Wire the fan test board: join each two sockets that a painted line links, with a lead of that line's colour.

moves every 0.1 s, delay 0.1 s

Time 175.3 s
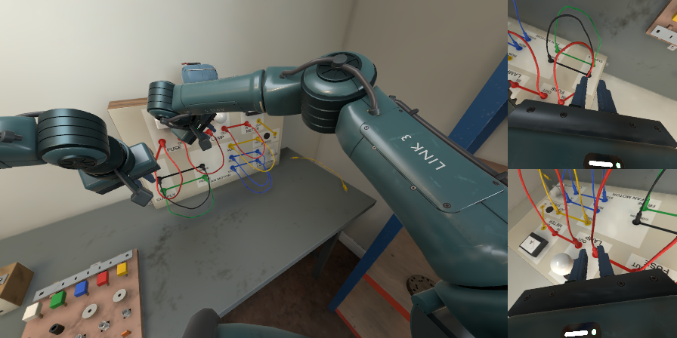C534 R465553379514563576433562461019e528510315 L431567334482580558416518449019e380511259 E486535

R519496477492505513500 L508491495501505498500
R526501469490506518500 L511491492501507497500
R532506463488507522500 L514495490502508496500
R535513459487508525500 L516499490502508496500
R536519457487508527500 L515505490502509496500
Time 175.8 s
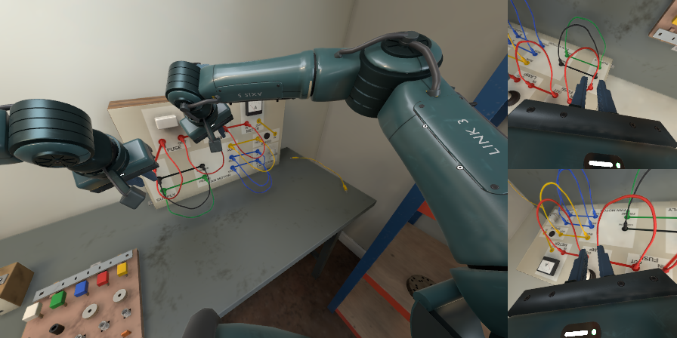C534 R478555363497578562412528461019e554508318 L437563330494579561412524460019e378512256 E486535

R537524457488509527500 L515509489501509495500
R536529458489509527500 L515514489501509495500
R534532460490508526500 L515517490501508496500
R529533465492506523500 L513521492501507496500e496510499
R522529473494505518500 L509519494501505497500
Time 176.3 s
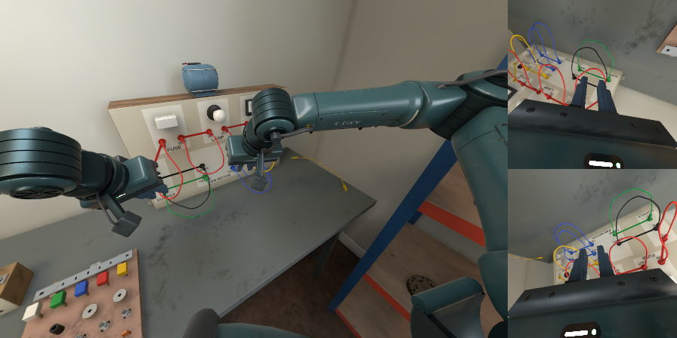C534 R496569341467579551406477474019e589522314 L445571324510577563409532475019e374517254 E486535

R513521483496503511500 L505515496500503498500
R507512491498502506500 L503509498500502499500
hold
R501502499499500500500
hold
